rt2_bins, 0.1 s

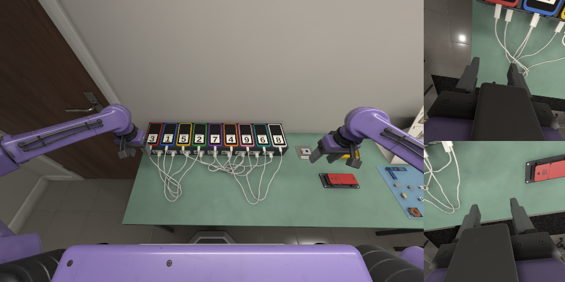R 411 -415 1012, 0 0 -100, -1 -100 0, 57. L 461 295 975, 0 0 -100, -2 -100 0, 54. Base. Head 0 55. Camera 122 0 1544, 57 0 -82, 0 -100 0

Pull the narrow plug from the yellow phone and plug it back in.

0 128 128 128 128 128 128 101 134 113 122 128 128 128 109 128 128 128 128 128
